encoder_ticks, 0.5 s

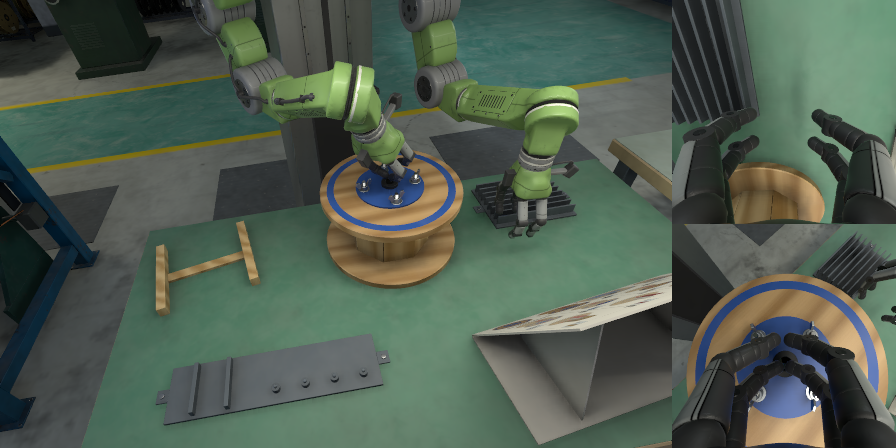R joints -13 -51 72 90 147 156 112, 272 -24 202, -25 46 -85, 88 47 -1, 2, tips 19 -11 145, 18 8 144, -18 8 145, -18 -8 145. L joints 0 -10 21 96 128 137 -74, 421 197 70, -1 0 -100, 92 -38 -1, 60, tips 18 38 146, 18 -38 146, -18 -38 147, -18 38 147. Torso joints 806. Base. Camera 824 -364 660, -68 25 -68, 42 90 -9
1899,1466,2867,3072,3719,3823,3321,2,19,-11,145,18,8,144,-18,8,145,-18,-8,145,2049,1939,2285,3135,3509,3607,1203,60,18,38,146,18,-38,146,-18,-38,147,-18,38,147,806,0,0,2048

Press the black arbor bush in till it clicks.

1899,1488,2829,3077,3740,3797,3338,11,19,-14,147,18,13,146,-18,13,147,-18,-13,147,2049,1940,2285,3133,3509,3608,1203,61,19,38,147,18,-38,146,-18,-38,147,-18,38,147,805,0,0,2048
